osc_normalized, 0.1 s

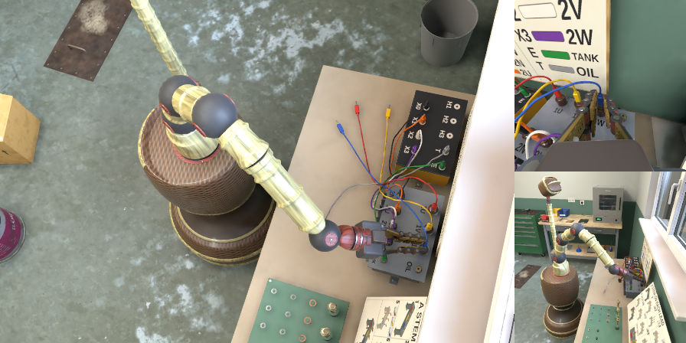R 736 -376 158, 87 8 -49, 8 -100 -1, 12. Camera 609 -799 1788, -19 35 -92, 98 9 -17

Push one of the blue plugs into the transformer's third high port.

[-0.003, 0.002, -0.014, 0.000, 0.000, 0.000, 1.00]
